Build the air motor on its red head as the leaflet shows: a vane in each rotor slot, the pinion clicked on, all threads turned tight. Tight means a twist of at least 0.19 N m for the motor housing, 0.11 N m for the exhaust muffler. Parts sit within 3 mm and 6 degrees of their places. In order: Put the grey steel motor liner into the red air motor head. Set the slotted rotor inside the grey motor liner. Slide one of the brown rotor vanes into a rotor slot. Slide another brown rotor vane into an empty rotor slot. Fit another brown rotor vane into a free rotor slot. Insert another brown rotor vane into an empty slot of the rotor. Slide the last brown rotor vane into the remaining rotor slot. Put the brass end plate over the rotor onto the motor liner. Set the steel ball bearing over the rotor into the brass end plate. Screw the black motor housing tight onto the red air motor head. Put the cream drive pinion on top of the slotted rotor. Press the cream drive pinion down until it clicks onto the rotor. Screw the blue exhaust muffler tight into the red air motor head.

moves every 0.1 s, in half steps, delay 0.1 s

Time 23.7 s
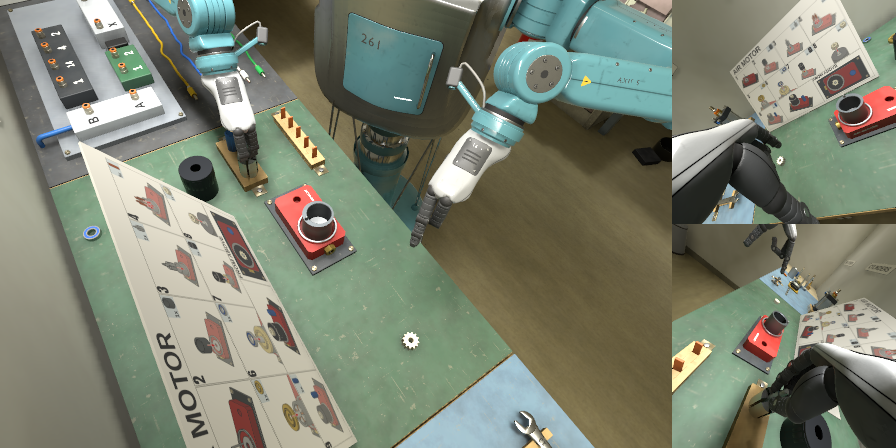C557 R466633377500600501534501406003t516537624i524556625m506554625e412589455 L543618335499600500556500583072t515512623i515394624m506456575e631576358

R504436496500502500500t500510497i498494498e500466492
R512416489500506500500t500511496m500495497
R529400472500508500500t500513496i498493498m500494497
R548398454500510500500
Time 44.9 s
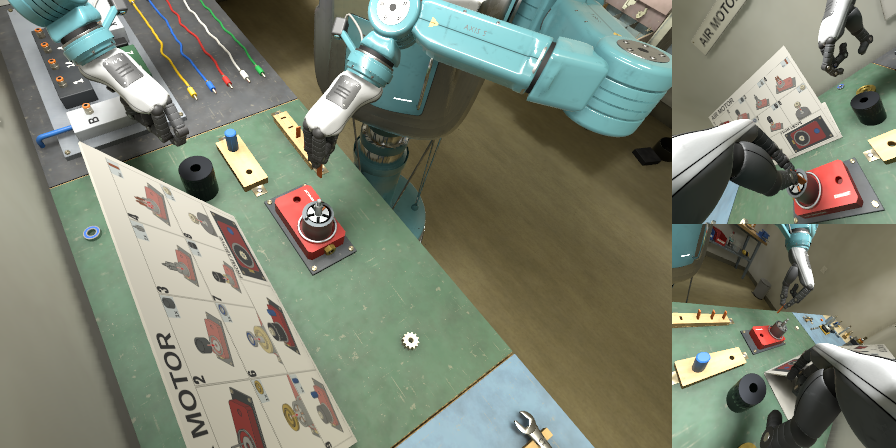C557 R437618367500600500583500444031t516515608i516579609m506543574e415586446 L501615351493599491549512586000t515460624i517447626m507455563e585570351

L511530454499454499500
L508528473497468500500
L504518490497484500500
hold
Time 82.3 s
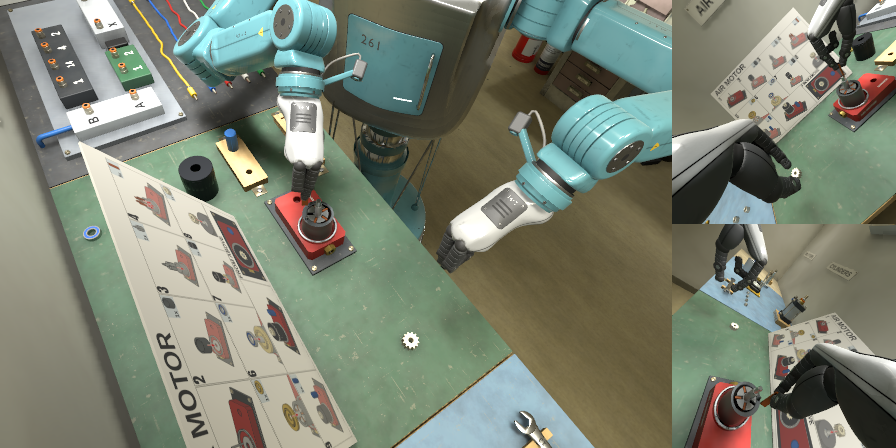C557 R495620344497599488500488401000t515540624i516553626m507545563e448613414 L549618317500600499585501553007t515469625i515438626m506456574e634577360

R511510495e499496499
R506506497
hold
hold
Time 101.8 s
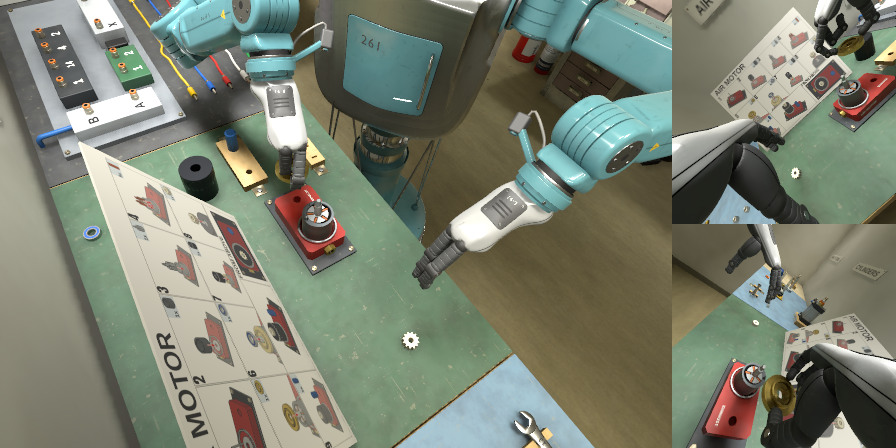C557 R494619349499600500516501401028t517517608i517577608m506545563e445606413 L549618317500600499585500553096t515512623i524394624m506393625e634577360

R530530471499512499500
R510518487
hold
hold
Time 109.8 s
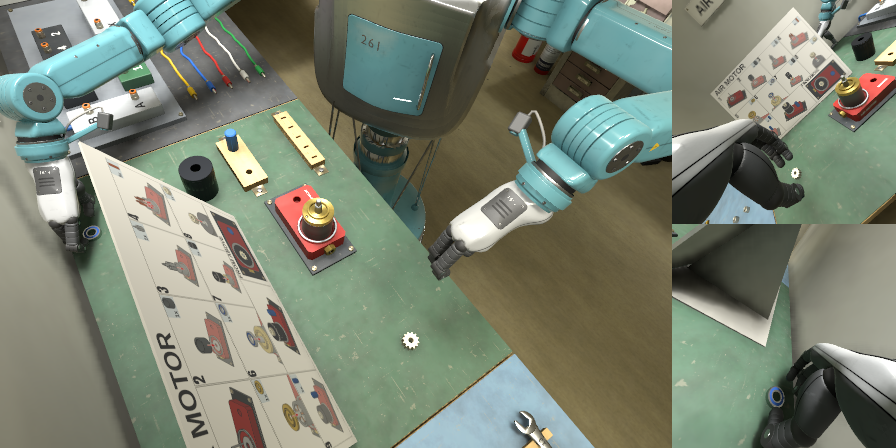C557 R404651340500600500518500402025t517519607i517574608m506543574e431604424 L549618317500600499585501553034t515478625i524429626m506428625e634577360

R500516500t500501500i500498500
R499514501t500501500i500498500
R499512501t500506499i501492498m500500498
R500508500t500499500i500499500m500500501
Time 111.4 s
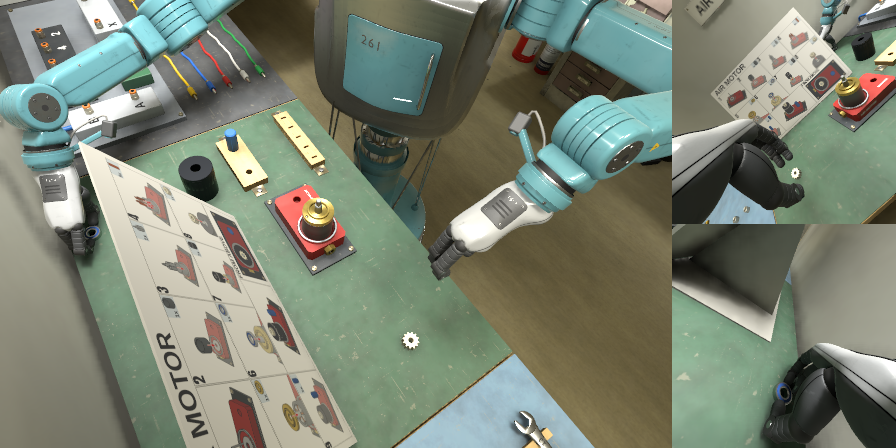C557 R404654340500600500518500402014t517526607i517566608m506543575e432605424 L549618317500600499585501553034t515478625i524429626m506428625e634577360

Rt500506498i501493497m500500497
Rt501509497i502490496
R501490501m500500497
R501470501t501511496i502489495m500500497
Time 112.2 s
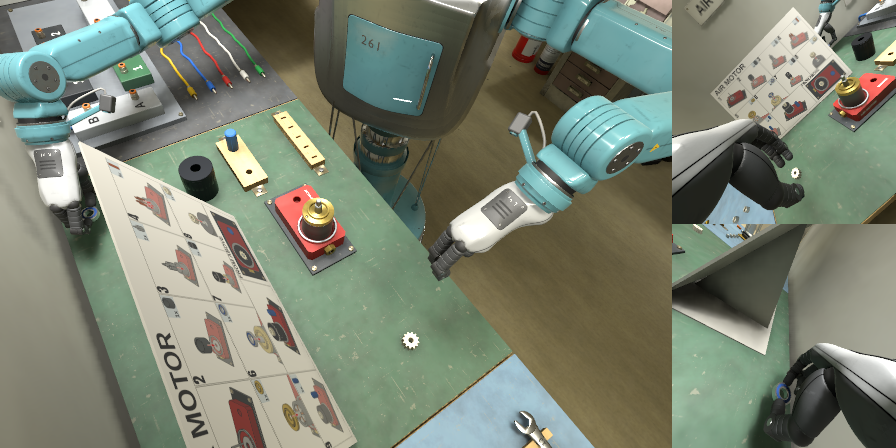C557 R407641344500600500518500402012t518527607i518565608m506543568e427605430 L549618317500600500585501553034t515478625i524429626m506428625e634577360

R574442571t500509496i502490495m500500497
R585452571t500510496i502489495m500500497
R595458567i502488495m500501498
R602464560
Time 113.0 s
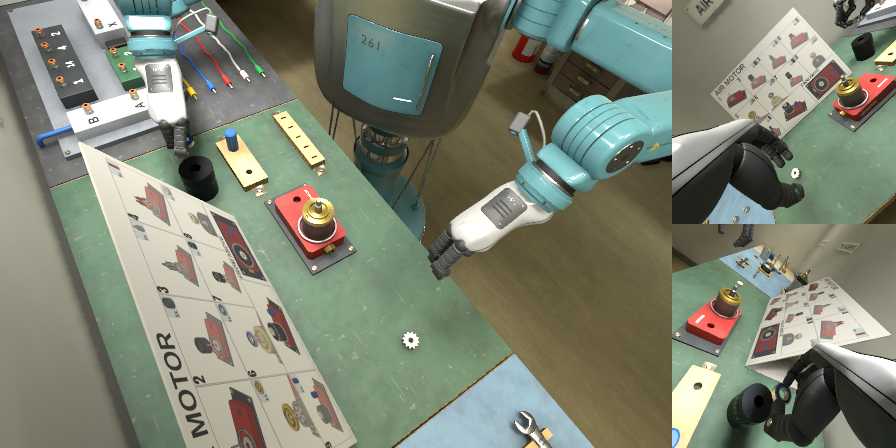C557 R451623368499600500518500402013t518527607i518565608m506545563e418610449 L549618317500600499585500553034t515478625i524429626m506428625e634577360

R622490483501500499500
R617494466
R613498453
R609500440
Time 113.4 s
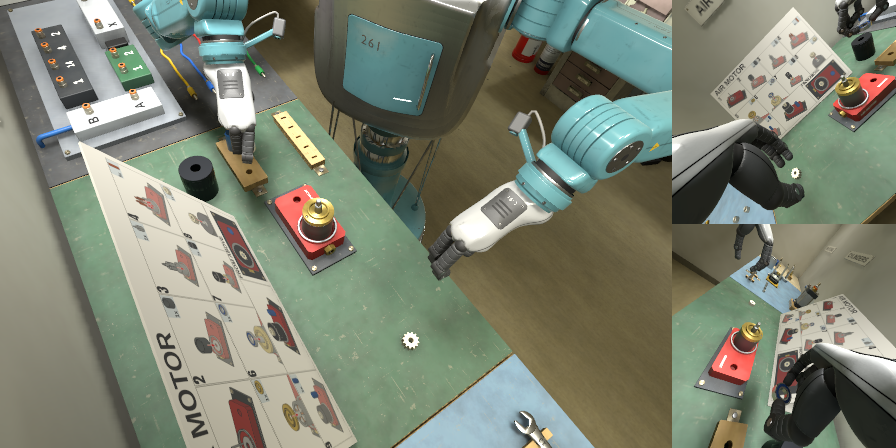C557 R476622362499600500518501402013t518527607i518565608m506545563e429610431 L549618317500600499585500553034t515478625i524429626m506428625e634577360

R602504433t500509496i502490495
R592508428t500508496
R575512434499500499500t500509496e562488443
R553514449t500511495i502489494e546490464
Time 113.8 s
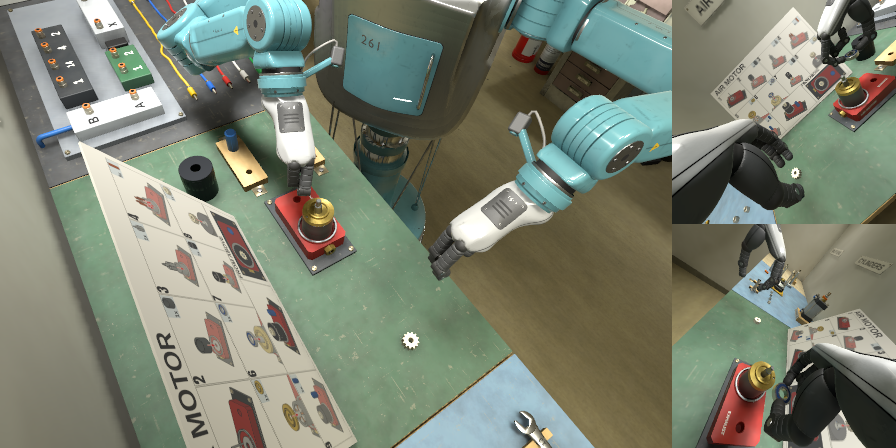C557 R494623349499600501518501402013t518527607i518565608m506545563e441609417 L549618317500600499585500553034t515478625i524429626m506428625e634577360

R532512467
hold
R502502496t500507496i501491496
Rt500504498i500494498
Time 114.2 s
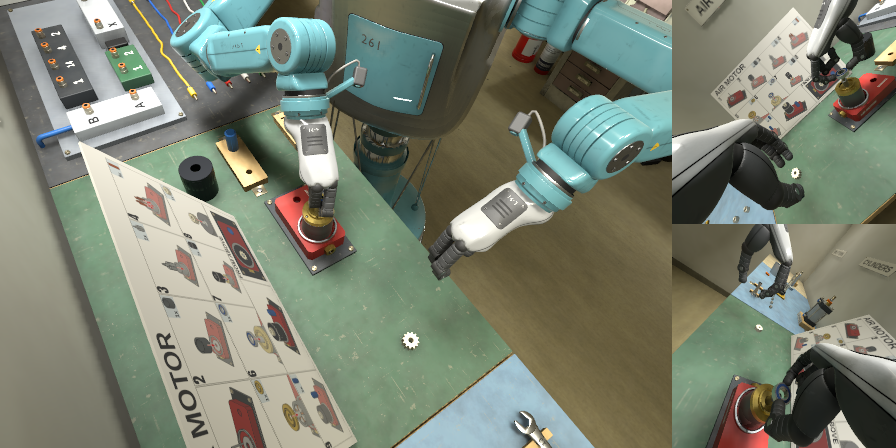C557 R500625343500600501518501402013t517527607i518565608m506545563e448608412 L549618317500600499585501553034t515478625i524429626m506428625e634577360

hold
hold
R499502499i501494497
R499504499503500503500
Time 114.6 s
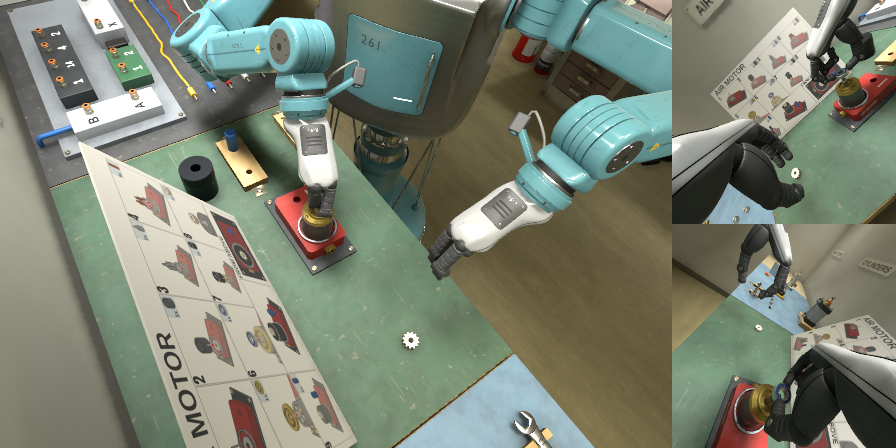C557 R500625343500600500518500402013t517527607i517565608m506545563e448608412 L549618317500600499585501553034t515478625i524429626m506428625e634577360

R499506499504500504500
R500508500
R500512500
R500512500
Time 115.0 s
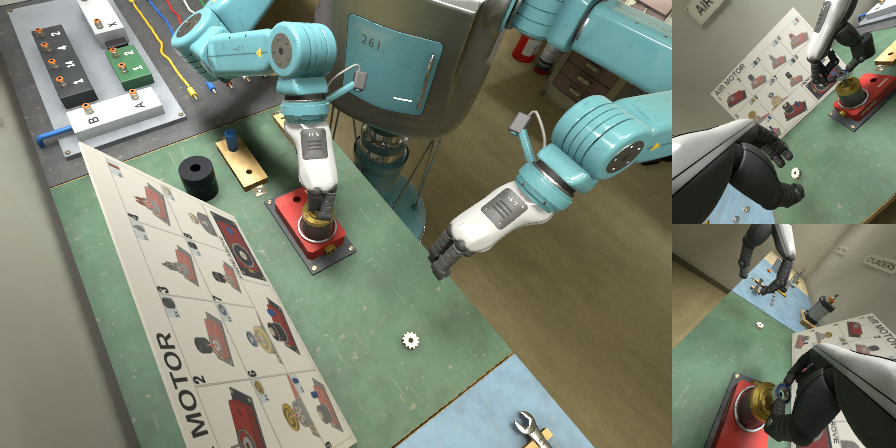C557 R500626343498600502518502402013t517527607i517565608m506545563e448608412 L549618317500600499585501553034t515478625i524429626m506428625e634577360

R500512500
R500512500
R500512500
R500510500
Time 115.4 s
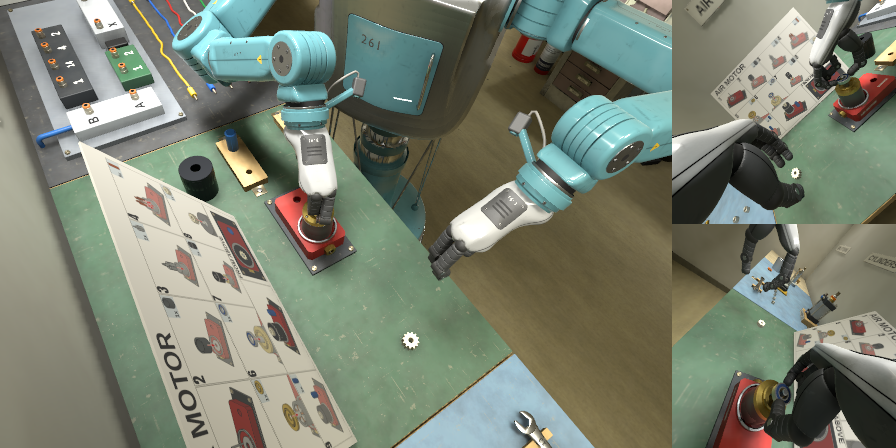C557 R500629343498600502518502402013t518527607i517565608m506545563e448610413 L549618317500600499585501553034t515478625i524429626m506428625e634577360

R500512500
R499512499
R499512499
R500512500
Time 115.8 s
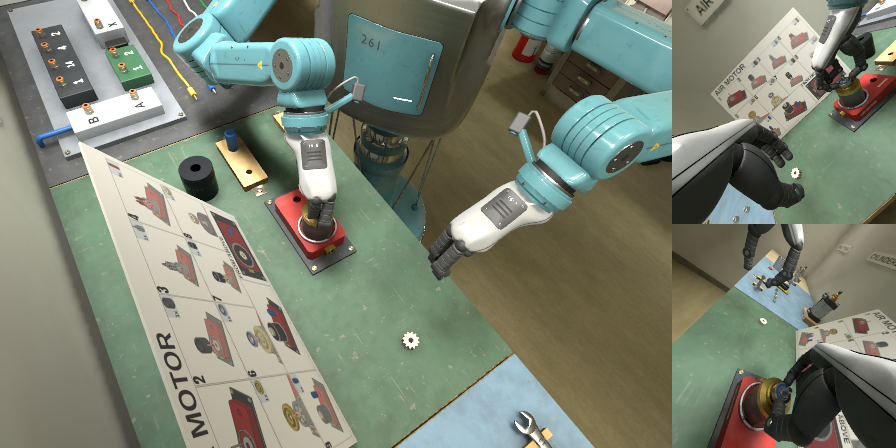C557 R500632343498600502518502402013t518527607i517565608m506545563e448611413 L549618317500600499585501553034t515478625i524429626m506428625e634577360

R499510501
R500500500500500500500t499506497i501493497
Rt499507496i501492497
hold
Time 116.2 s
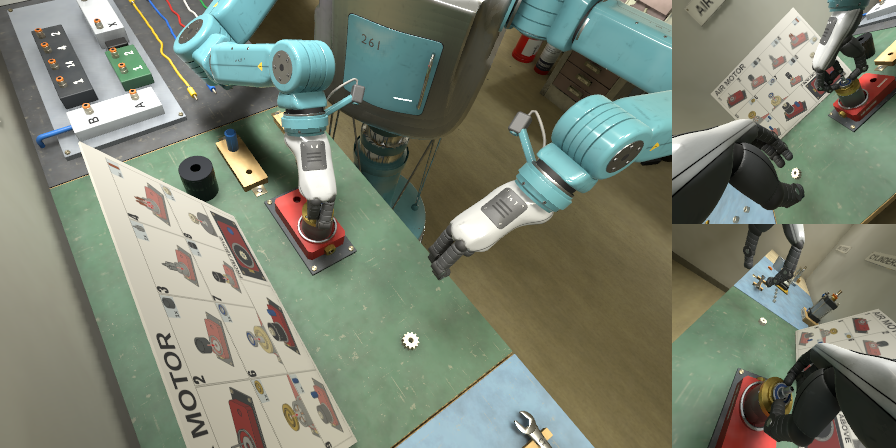C557 R500632343498600502518502402013t517527607i517565608m506545563e448611413 L549618317500600499585501553034t515478625i524429626m506428625e634577360

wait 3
Rt500506497
R499500499501498501500t500503499i501496499
Rt500499500i500501500
R500498500500498500500
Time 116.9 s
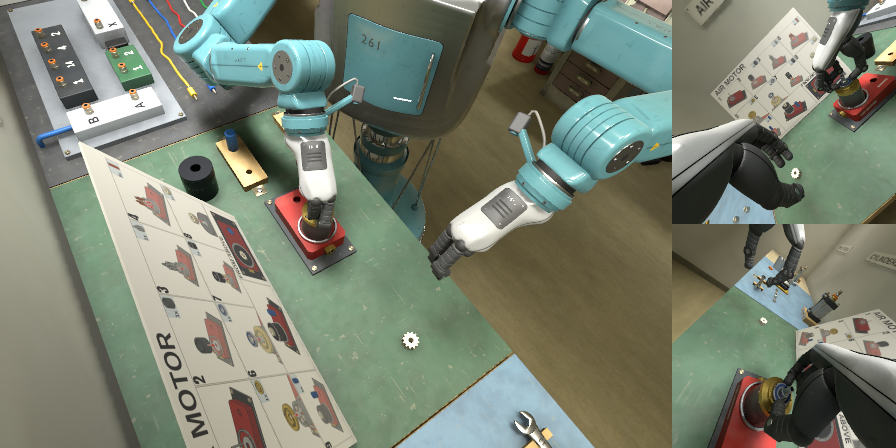C557 R500632343498600502518502402013t517527607i517565608m506545563e448611413 L549618317500600499585501553034t515478625i524429626m506428625e634577360

R500492500500500500500t500498500i500502500
R499482501500504500500t499497500i499503500
R500468500t499496500i499505500m500499502
R500458500m500499506
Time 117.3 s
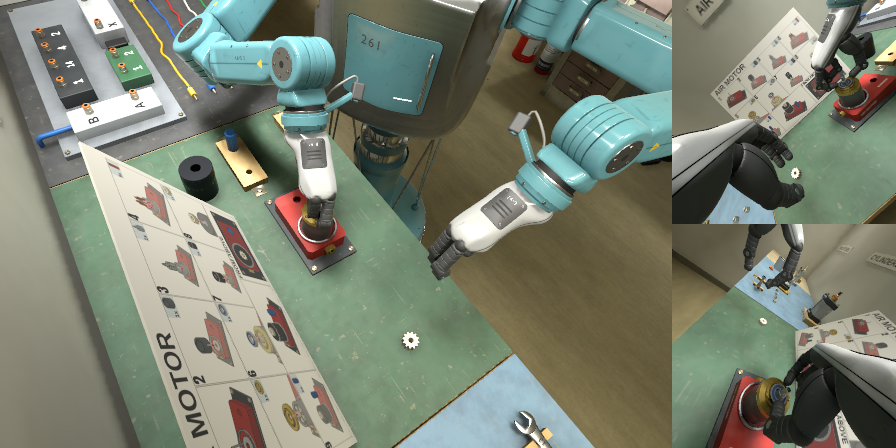C557 R500629343498600502517502402017t517524607i517568608m506545563e449609412 L549618317500600499585501553034t515478625i524429626m506428625e634577360

R500462500
R500474500m500500506
R500486500m500500506
hold
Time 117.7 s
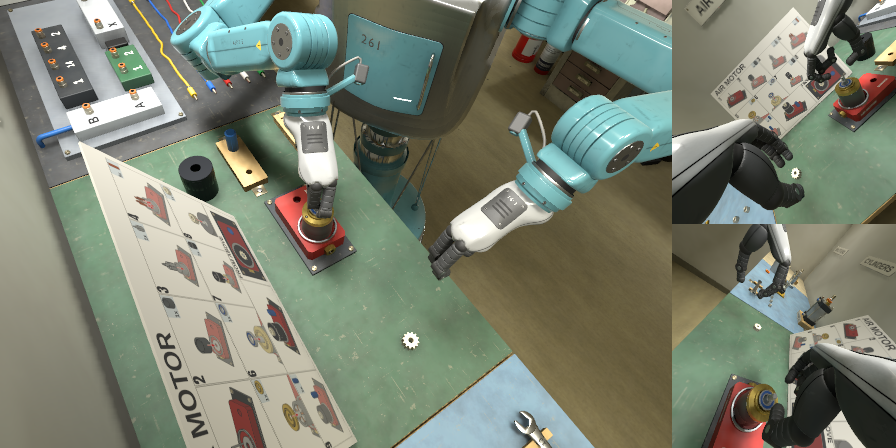C557 R500622343498600502517502402021t516522607i517571608m506544570e449606411 L549618317500600499585501553034t515478625i524429626m506428625e634577360

Rm500500503
hold
hold
Rt501499503i500504505m500500504
Rt501490513i500514515m499502521
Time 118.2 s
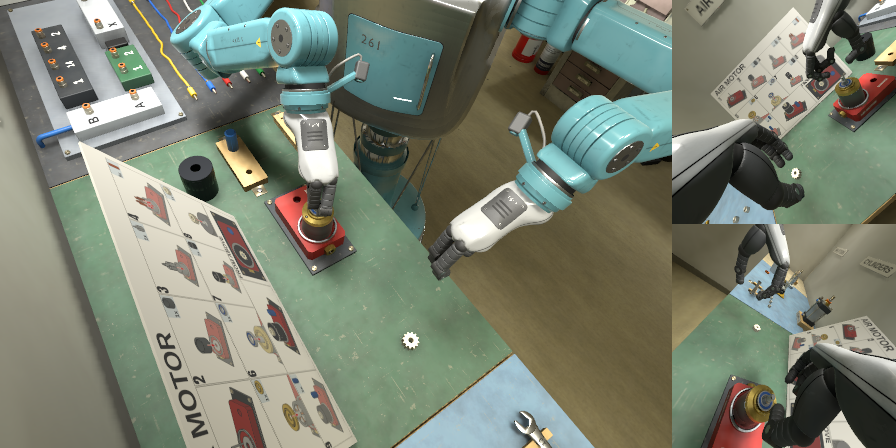C557 R500622343498600502517502402021t517521608i517572609m506544575e449606411 L549618317500600499585501553034t515478625i524429626m506428625e634577360

Rt502477516i501526516m498522542
Rt498470511i504528509m498555544
Rt499477503i505517501m499553527
Rt498489500i504507499m500535509
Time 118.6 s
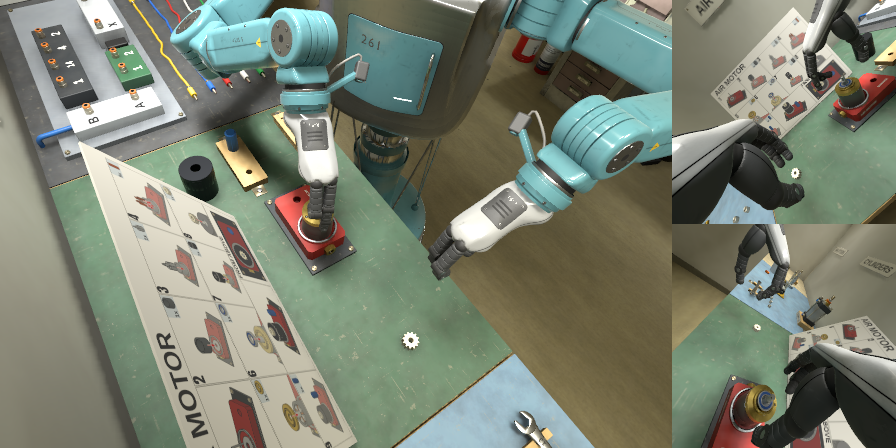C557 R500622343498600502517502402081t517495624i519603625m504579623e449606411 L549618317500600499585501553034t515478625i524429626m506428625e634577360

Rt499496499m500517500
Rm500509499
Rm500505499
hold
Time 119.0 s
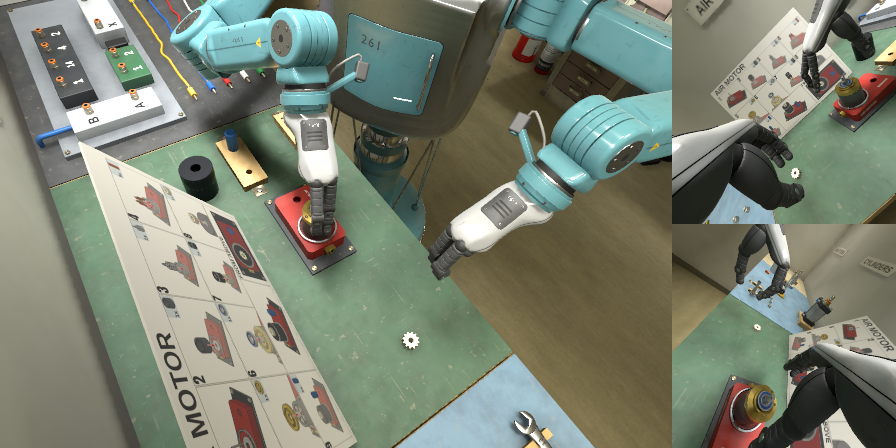C557 R500622343498600502517502402096t515489623i521605625m504605625e449606411 L549618317500600499585501553034t515478625i524429626m506428625e634577360

Rt500499500
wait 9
R486486505t500507502i500498501m500498500
R467476515t500512502i500493501m500493500
R434476530499500499500t500514501i500488501m500488500
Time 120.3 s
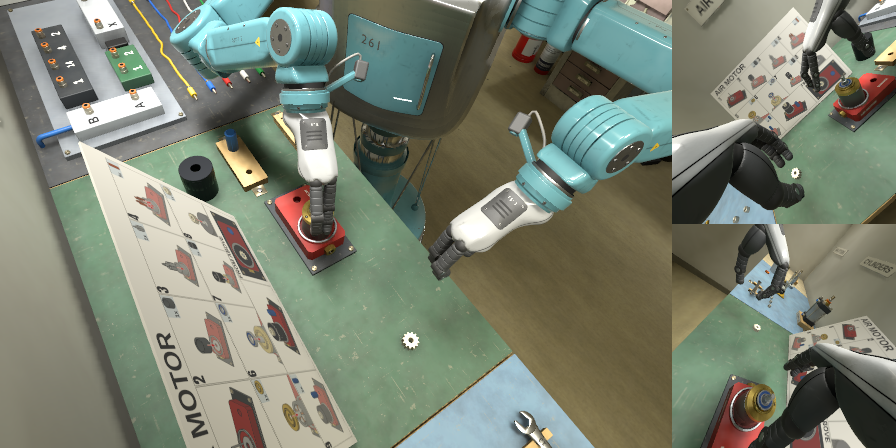C557 R499621344498600502517502402096t515489623i521605625m504606625e448605411 L549618317500600499585501553034t515478625i524429626m506428625e634577360

R403482543t500505500i500489500m500488500
R386492551t500503499i500497499m500495500
R382502553499498499500i500501500
R382514553t500508500i500498500m500498500
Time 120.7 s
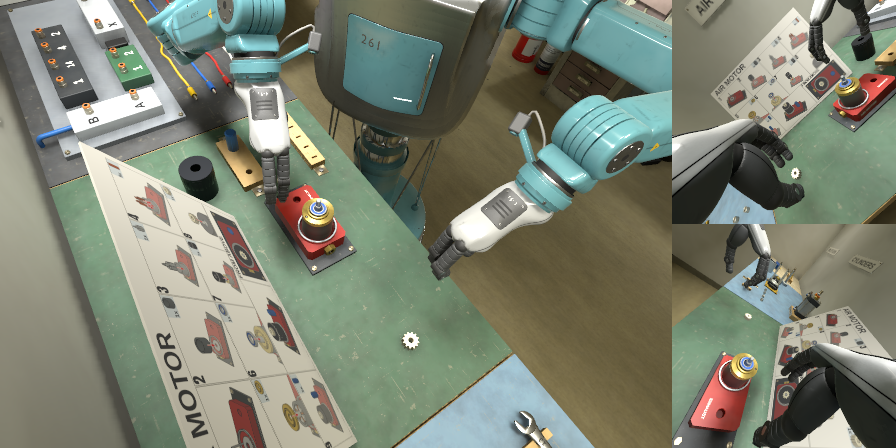C557 R480617352498600501517501402077t516500624i521592625m504593625e435606421 L548618317500600499585501553034t515478625i524429626m506428625e634577360

R384524553t499501500i500498500
R392538549501500499500i500498500
R404548542t500498500e460512594
R436552528500500500500
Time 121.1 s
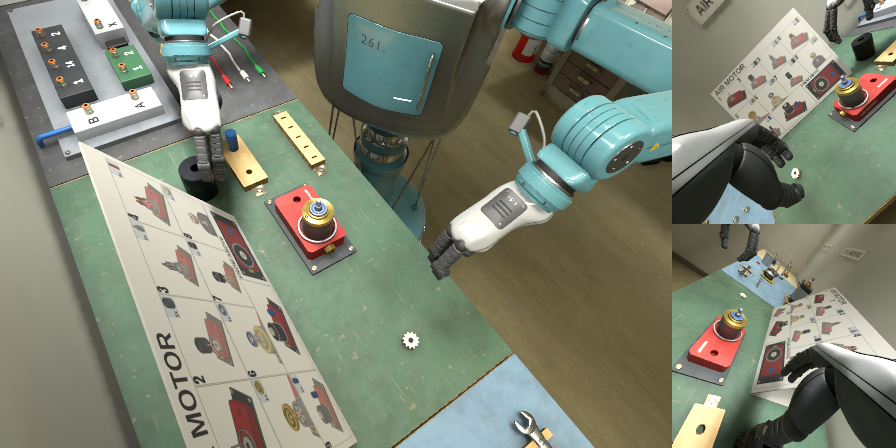C557 R455622363500600500518500402073t515504624i521591625m504591625e422610442 L549618317500600499585501553034t515478625i524429626m506428625e634577360

R467546515
R489528505500500500500
hold
hold
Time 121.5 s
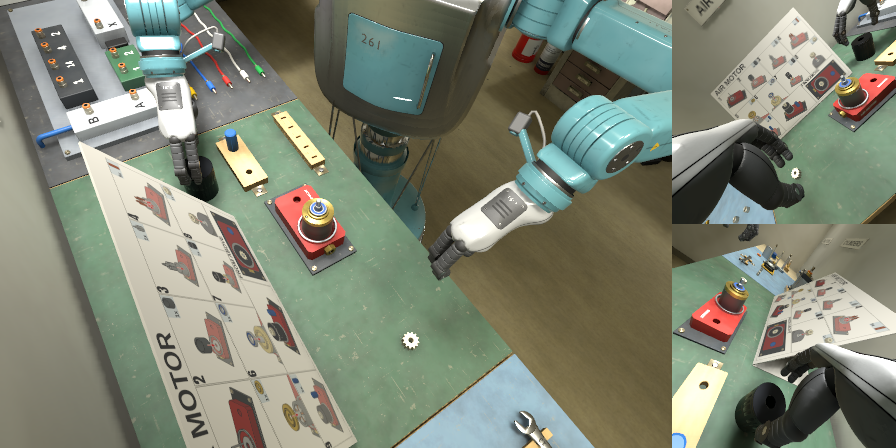C557 R446631367500600500518500402073t515503624i521591625m504591625e419612452 L549618317500600499585501553034t515478625i524429626m506428625e634576360

hold
R500500500
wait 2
R500510500500502500500
R499522499
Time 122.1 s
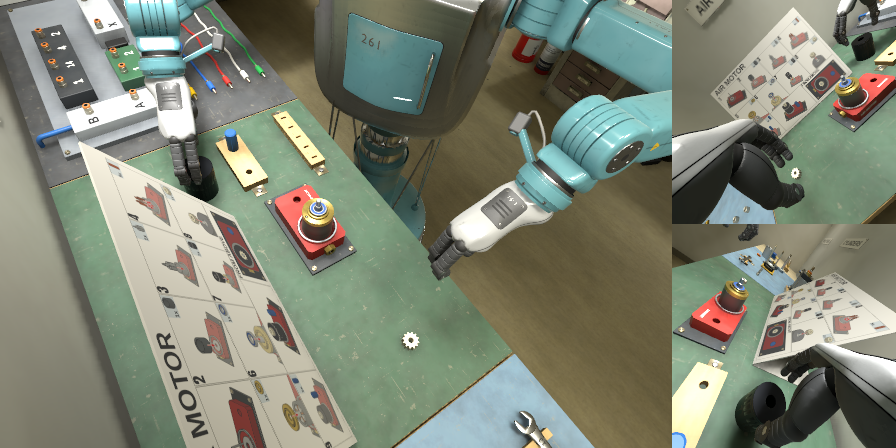C557 R446631367500600500518500402073t515503624i521591625m504591625e419612452 L549618317500600499585501553034t515478625i524429626m506428625e634576360

R497530500
R499532501
R500528500
R500522500
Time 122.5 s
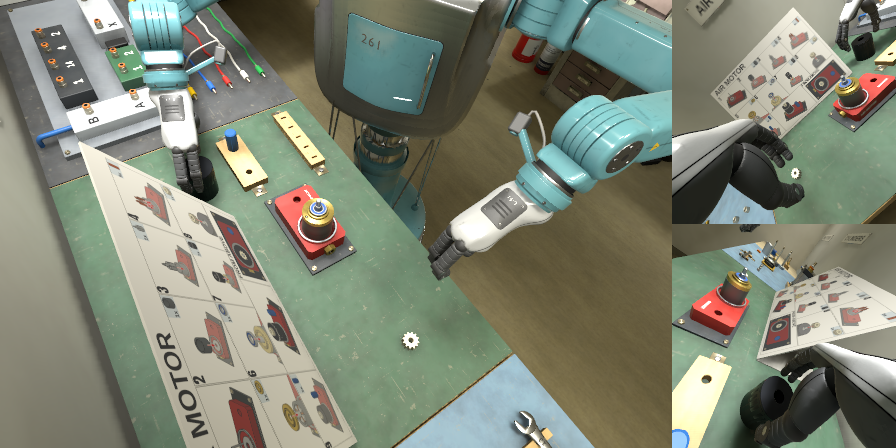C557 R446638367500600500518500402073t515503624i521591625m504591625e419615454 L549618317500600499585501553034t515478625i524429626m506428625e634576360

R500512500
hold
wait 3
Rt500506500i500495500m500495500
hold
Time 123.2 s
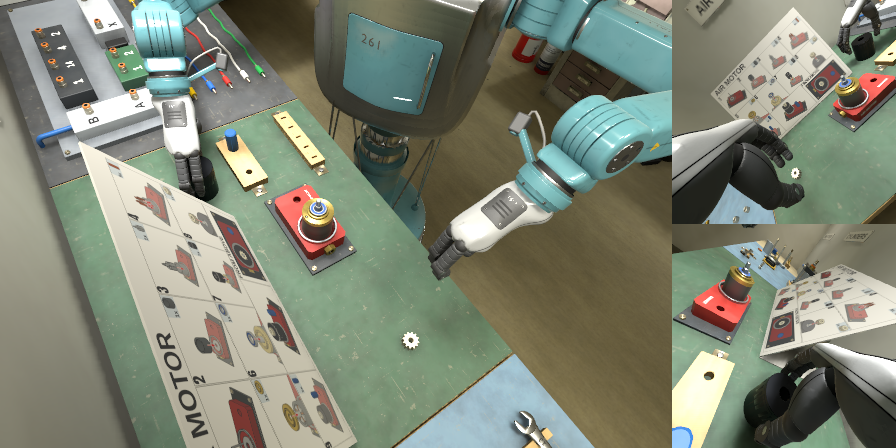C557 R446640367500600500518500402073t515503624i521591625m504591625e419616455 L549618317500600499585501553034t515478625i524429626m506428625e634576360

Ri500495500m500495500
Rt500505500i500495500m500495500
Rt500505500i500495500m500495500
Rt500505500i500495500m500495500
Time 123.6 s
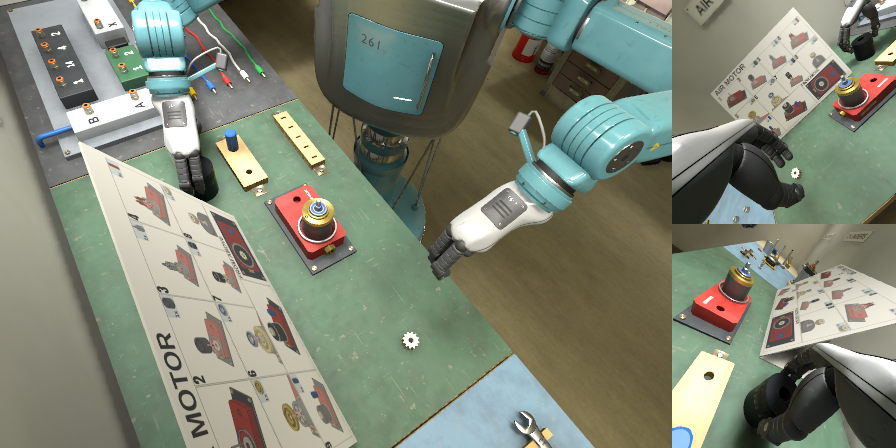C557 R446640367500600500518500402061t515509624i521585625m504585625e419616455 L549618317500600499585501553034t515478625i524429626m506428625e634576360

Rt500504500i500495500m500495500
Rt500499500i500501500m500498500
Rt500512499i500493499m500497499
Rt501525496i499485498m500493498
Rt502534492i499478496m500489497
hold
R500486500500498500500t503533492i499477496m501487498
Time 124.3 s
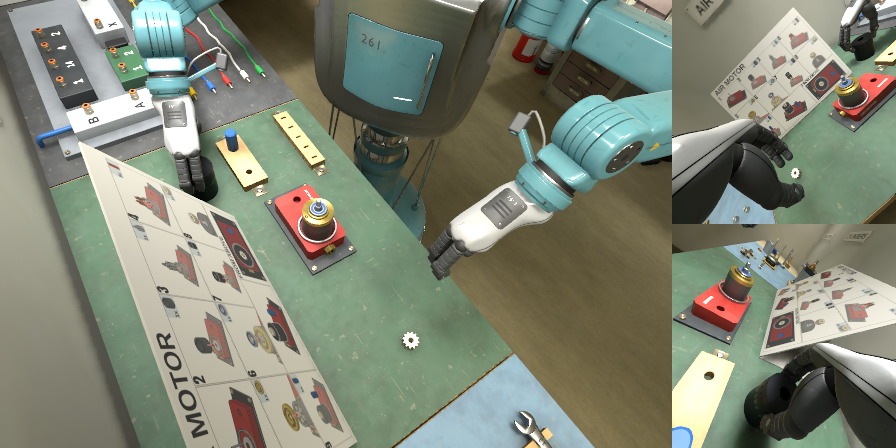C557 R446640367500600500518500402051t515514624i521581625m504581625e419616455 L549618317500600499585501553034t515478625i524429626m506428625e634576360

R501464499500494500500
R506434497500486500500
R513402493500474500500
R527384488500468500500
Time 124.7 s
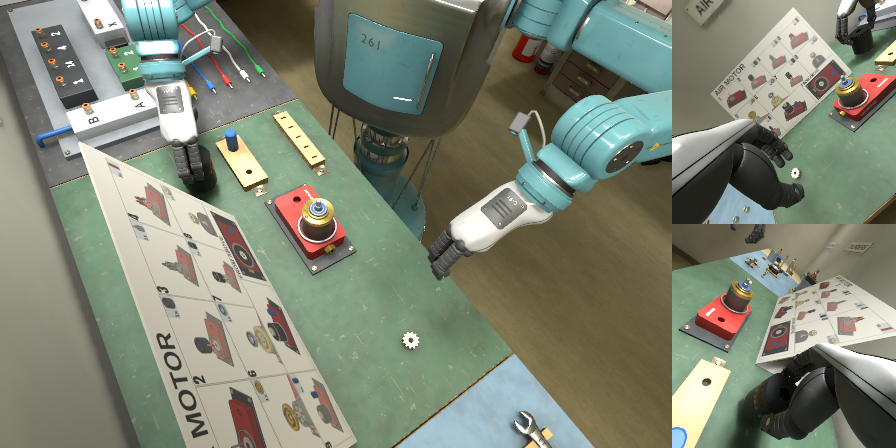C557 R447630367500600500525500403051t515514624i521580625m504580625e419613452 L549618317500600499585501553034t515478625i524429626m506428625e634576360

R544382480500466500500
R563392473500464500500
R581404466500464500500
R597424460500464500500
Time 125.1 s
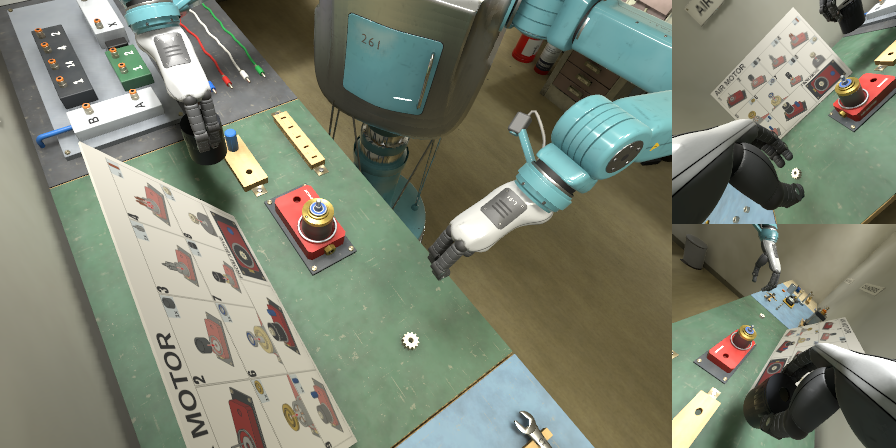C557 R457605362500600500549500413051t515514624i521580625m504580626e422602437 L549618317500600499585500553034t515478625i524429626m506428625e634576360

R608446454500464500500
R616472450500464500500
R618496447500464500500
R611522451499466499500
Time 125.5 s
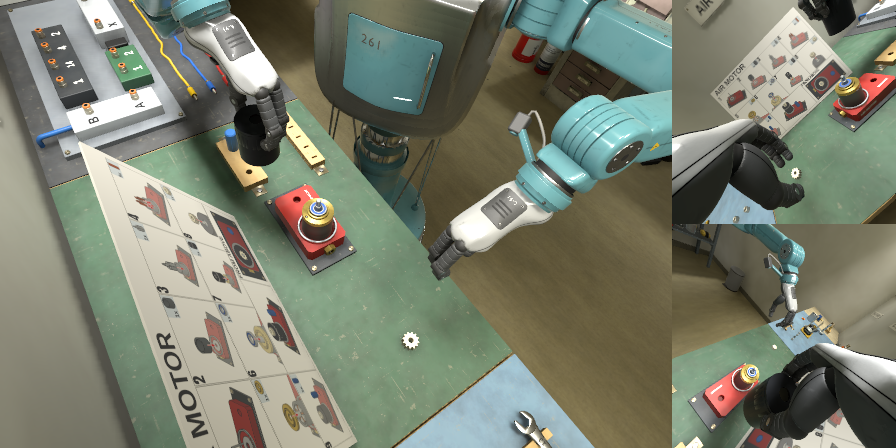C557 R481596352500600501571501430051t515514624i521580625m504580626e435592418 L549618317500600499585500553034t515478625i524429626m506428625e634576360

R598550458499466499500
R573566469499472499500
R539566482500482500500
R511558495499490501500
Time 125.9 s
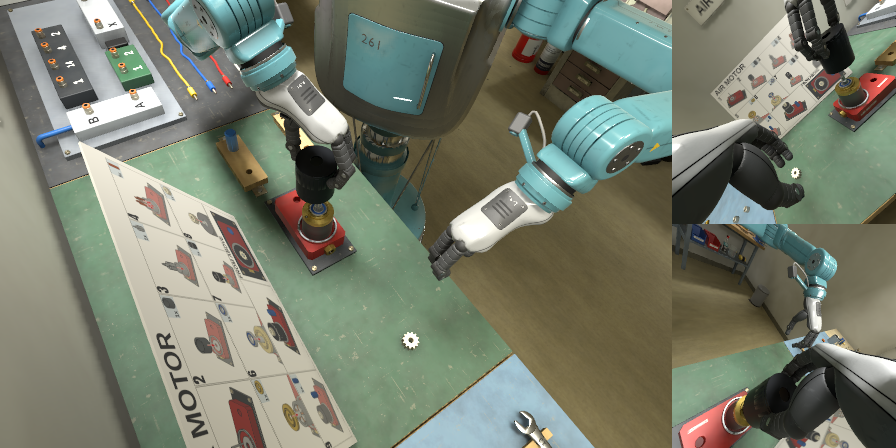C557 R500608344500600501586501449051t515514624i521580625m504580626e450596408 L549618317500600499585500553034t515478625i524429626m506428625e634576360

R500548500
R500534500499498499500
R500516500
hold
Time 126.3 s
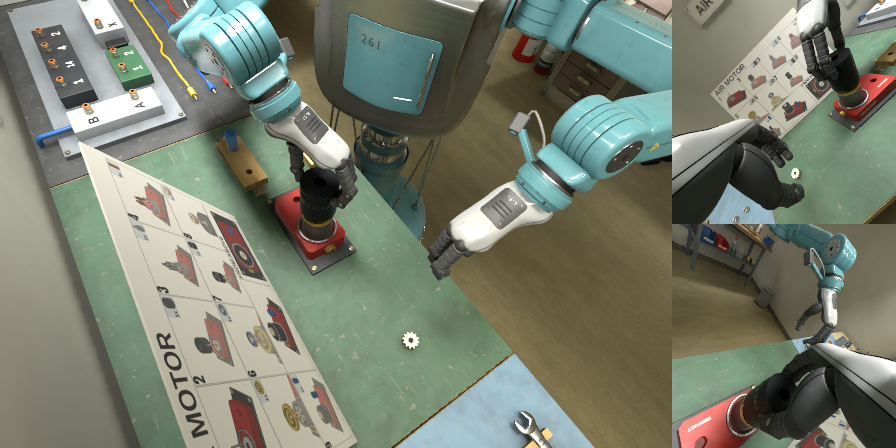C557 R500616344500600500587500451051t515514624i521580625m504580626e450600409 L549618317500600499585501553034t515478625i524429626m506428625e634576360

hold
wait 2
R500502500
R501506501499502501500
R501510501
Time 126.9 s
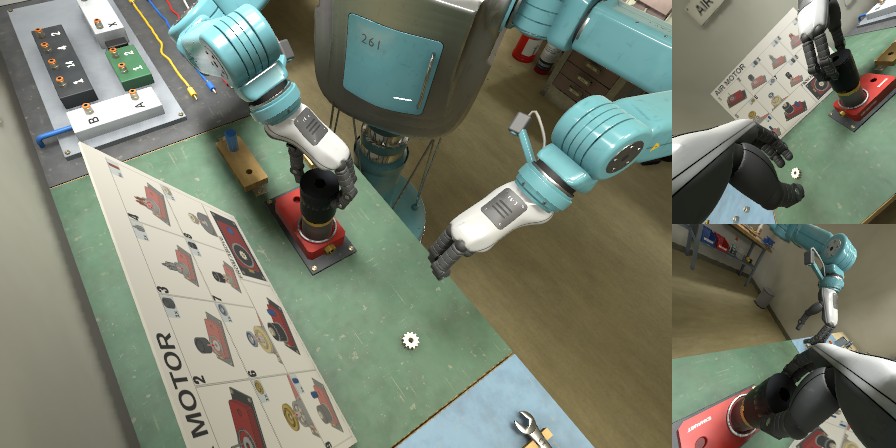C557 R500616344500600500587500451051t515514624i521580625m504580626e450601409 L549618317500600499585501553034t515478625i524429626m506428625e634576360

R500510500
R500510500
R500510500
R500512500
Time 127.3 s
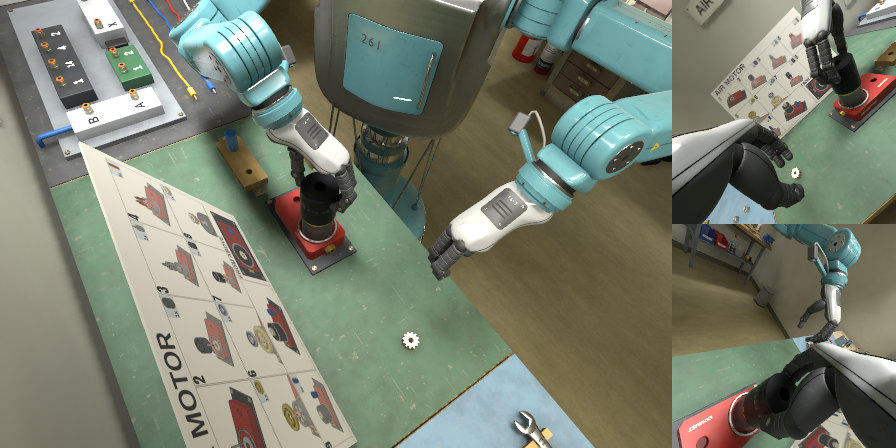C557 R501619344499600499587500450051t515514624i521580625m504580626e449603410 L549618317500600499585501553034t515478625i524429626m506428625e634576360

R500512500
R500510500
R500510500
R500510500
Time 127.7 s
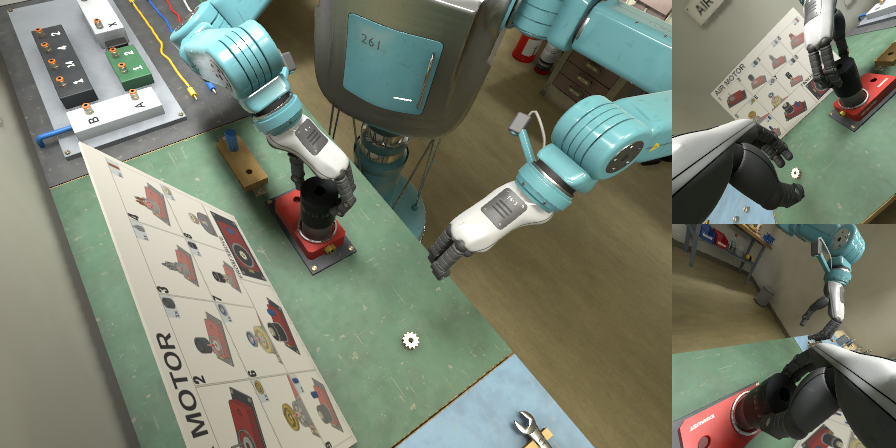C557 R501621344499600499587500450051t515514624i521580625m504580626e449604410 L549618317500600499585501553034t515478625i524429626m506428625e634576360

R500512500
R500512500
R499512501
R499510501
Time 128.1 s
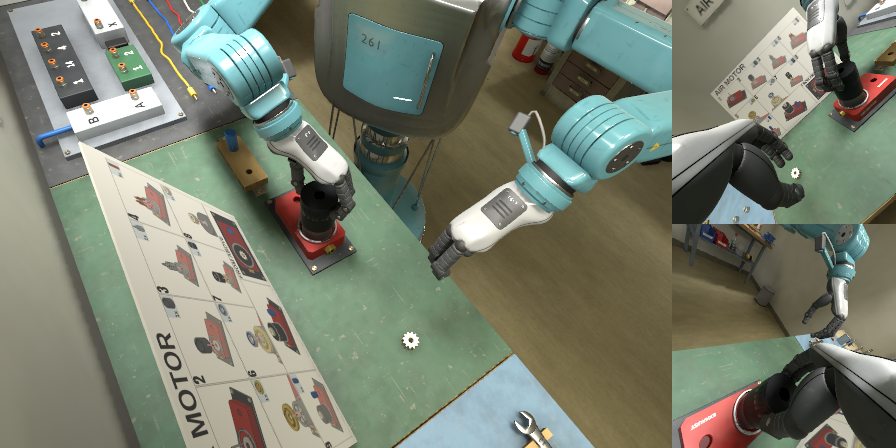C557 R500624344499600499587500450051t515514624i521580625m504580626e449606411 L549618317500600499585501553034t515478625i524429626m506428625e634576360

R500510500
R500510500
R500512500e494502503
R500512500
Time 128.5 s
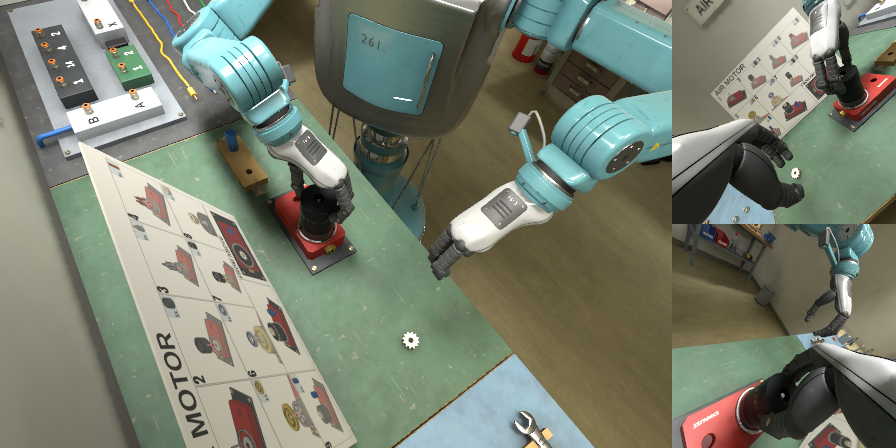C557 R500626344499600499587500450051t515514624i521580625m504580626e449607411 L549618317500600499585501553034t515478625i524429626m506428625e634576360

R500510500
R500510500
R500510500
R500512500
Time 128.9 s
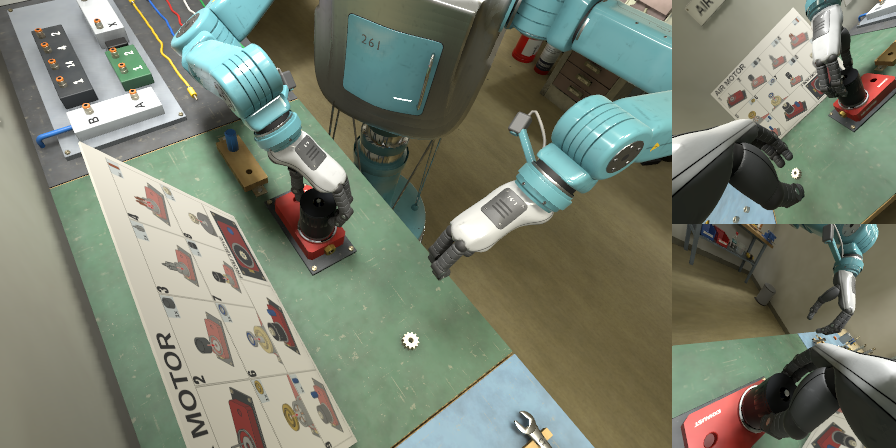C557 R500629344499600499587500450051t515514624i521580625m504580626e448608412 L549618317500600499585501553034t515478625i524429626m506428625e634577360

R500512500
R500510500
R500510500500512500500
R500500500500500500500
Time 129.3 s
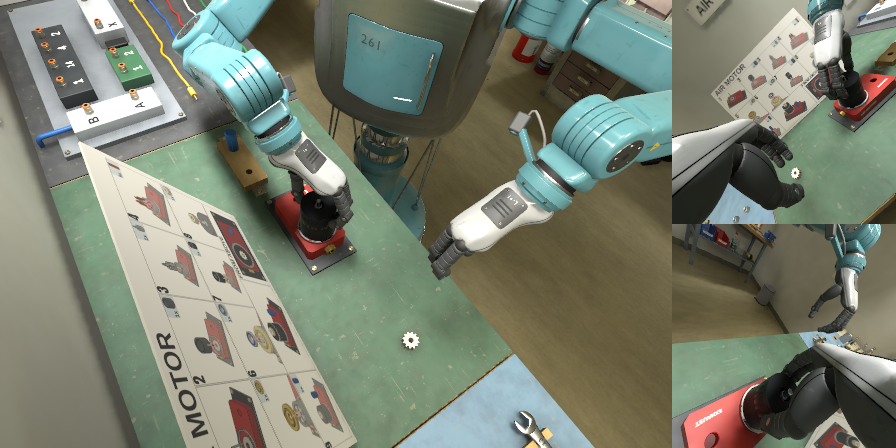C557 R501630344500600499585500447051t515514624i521580625m504580625e448609413 L549618317500600499585501553034t515478625i524429626m506428625e634576360

hold
hold
hold
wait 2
R500500500500542500500
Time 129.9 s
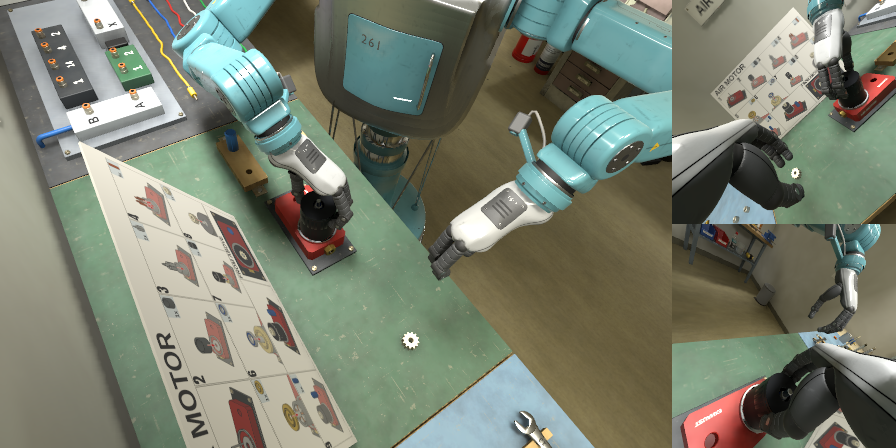C557 R501630344500600499587500450051t516514624i521580625m504580626e448609412 L549618317500600499585501553034t515478625i524429626m506428625e634577360

R501502499500584500500
R501502499500600500500
R501500499500598500500
R500500497499578499500
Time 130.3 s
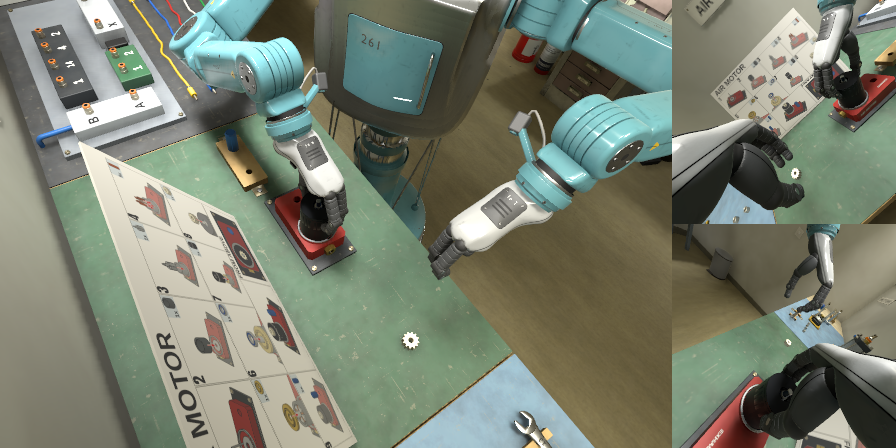C557 R501630344499600500545500411051t515514624i521580625m504580626e447611414 L549618317500600499585501553034t515478625i524429626m506428625e634577360

R500500497499554499500
R500500497500528500500
R500500497500510500500
hold
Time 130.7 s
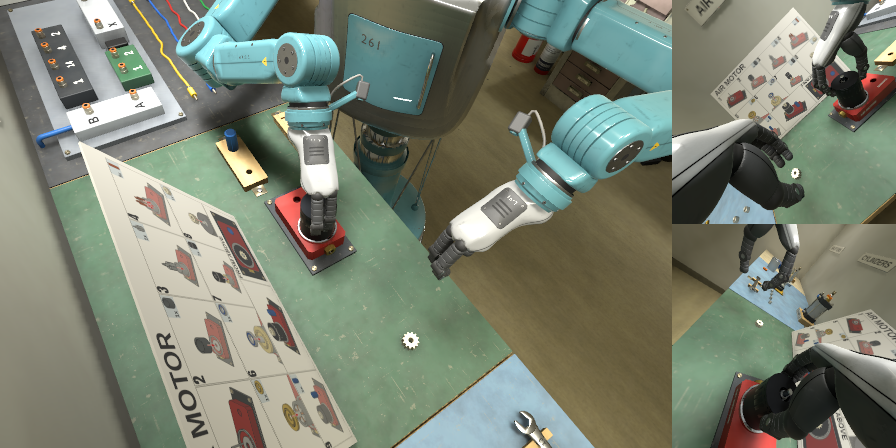C557 R501630343499600499513500401051t515513624i521580625m504579626e449612413 L549618317500600499585501553034t515478625i524429626m506428625e634577360

hold
R529498486501492499500t502526495i499484498m500491498
R553496471503488497500t501509499i500494499m500497499
R558494447500484497500t503502500i501503500m500502500
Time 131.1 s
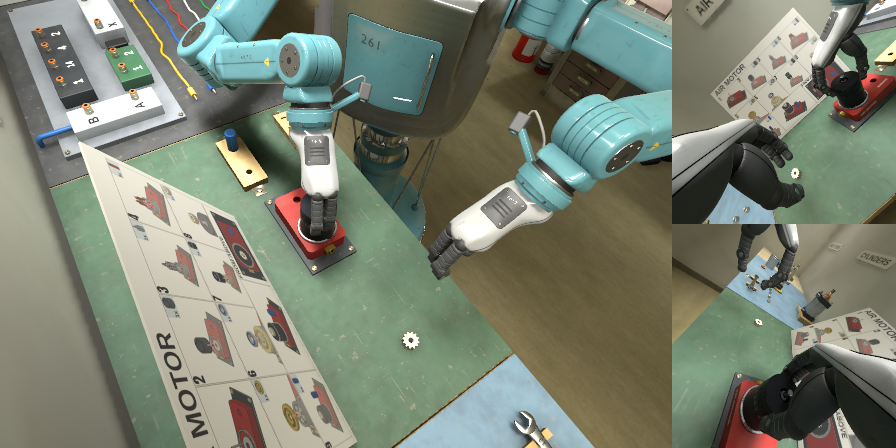C557 R502630343498600500513500401052t513511624i521577625m504578625e451612412 L548618317500600499585501553034t515478625i524429626m506428625e634577360

R531496426497484500500t500502500i501511501m500506501
R492498428499484499500t496499500i500509501m500506501
R462498443499484499500t496498500i500505500m500504500
R441500471500484500500t493493500i500506500m500506500
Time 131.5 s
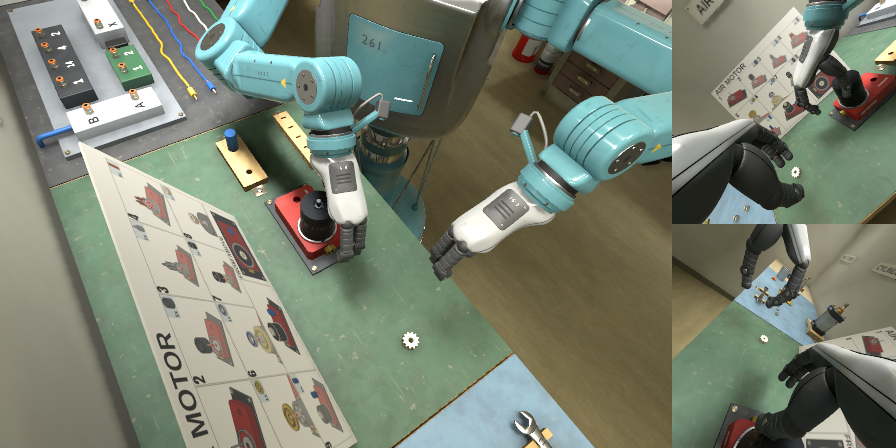C557 R510630331500600500524500403054t522512625i521581626m504581626e460607406 L549618317500600499584501554034t515478625i524429626m506428625e635577360

R435502502500484500500t491486499i500507500m500507500
R447502537500484500500t491482499i500504500m500505500
R472502563499484499500t496481499
R510500568499484499500t501486499
